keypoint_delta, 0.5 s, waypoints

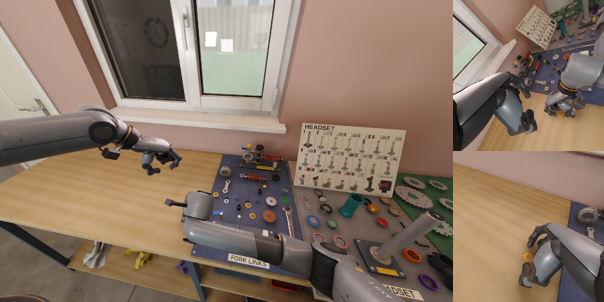R -169 565 362, -43 90 -7, 4 10 99, 20, tips 17 21 108, 26 72 109, 6 44 75, -13 41 67. L -200 336 366, 1 100 0, -79 1 -62, 13, tips 17 -25 108, 26 -67 109, 6 -44 75, -13 -40 67. Base. Camera 568, 0 58 81, 100 0 0

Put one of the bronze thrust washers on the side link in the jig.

R504508504497499505497498496t500500500i500500500m500500501r500500500 L500500500497499497504499502t500500500i500500500m500499500r500500500 B500500500
